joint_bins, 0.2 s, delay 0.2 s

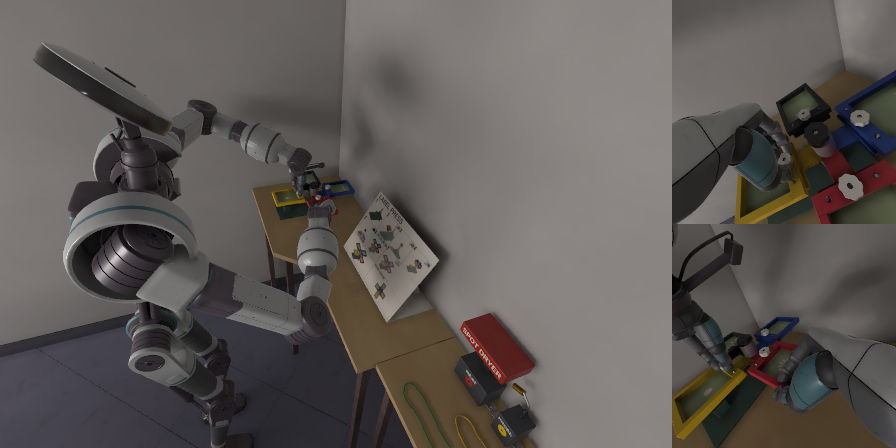R joints 55 8 -69 89 38 -41 69, 592 364 94, -24 70 -67, 94 33 0, 1, tips 23 42 153, 26 70 155, 9 56 78. L joints 86 72 -96 109 51 -97 131, 566 532 114, 0 0 -100, -1 -100 0, 16, tips 21 -40 153, 34 -77 154, 9 -75 154. Torso joints 555. Base. Camera 200 -827 1019, 30 72 -62, 93 -36 3

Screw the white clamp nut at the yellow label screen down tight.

128 128 128 127 129 129 127 0 128 128 128 128 128 128 128 128 128 125 146 128 138 109 178 63 0 128 128 128 128 128 128 128 128 128 128 128 128 128
